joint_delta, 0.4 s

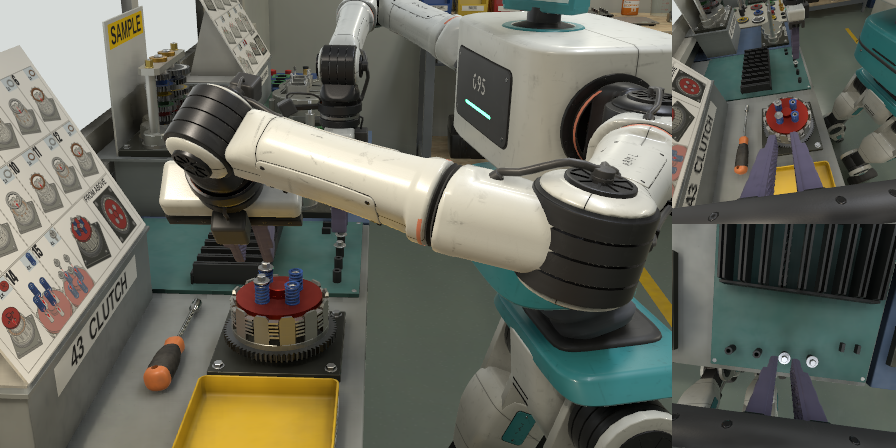R joints 121 64 -123 141 -86 77 -95, 291 -239 64, 0 0 -100, -22 -98 0, 20. L joints 93 57 -83 92 -47 80 -67, 451 157 197, -14 -69 -71, -98 20 0, 20. Torso joints 356. Base. Camera 484 970 549, -14 -92 -37, -99 15 0

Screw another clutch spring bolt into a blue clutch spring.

R485497495497486493493500
